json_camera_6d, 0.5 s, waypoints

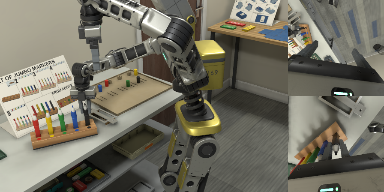R -274 69 1623, 4 88 47, 100 -1 -7, 24. L -156 -120 1127, 4 88 47, 14 46 -88, 110. Base. Camera 935, -4 -88 -47
{"right": {"position": [-0.274, 0.069, 1.623], "rotation": [0.055, -0.474, 0.879, 0.998, -0.008, -0.067], "gripper": 0.024}, "left": {"position": [-0.156, -0.120, 1.127], "rotation": [0.990, -0.098, 0.102, 0.136, 0.462, -0.876], "gripper": 0.110}, "base": [0.000, 0.000, 0.000]}

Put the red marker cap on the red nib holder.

{"right": {"position": [-0.275, 0.057, 1.618], "rotation": [0.051, -0.474, 0.879, 0.998, -0.010, -0.063], "gripper": 0.040}, "left": {"position": [-0.156, -0.120, 1.127], "rotation": [0.990, -0.098, 0.102, 0.136, 0.462, -0.876], "gripper": 0.110}, "base": [0.000, 0.000, 0.000]}
